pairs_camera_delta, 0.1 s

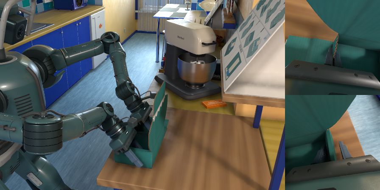R -6 221 1003, 61 77 17, -27 40 -87, 42. L 50 150 1184, 57 80 18, -29 40 -87, 2. Base. Camera 658, 1 -91 -42

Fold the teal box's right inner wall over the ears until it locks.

R: position x=+1 y=+3 z=+0 rotation rx=+0.0 ry=+0.0 rz=+0.1 grip=-1 | L: position x=+1 y=+17 z=+11 rotation rx=-0.2 ry=+0.1 rz=-1.3 grip=-2 | base forward=+0 left=+0 turn_left=+0.0
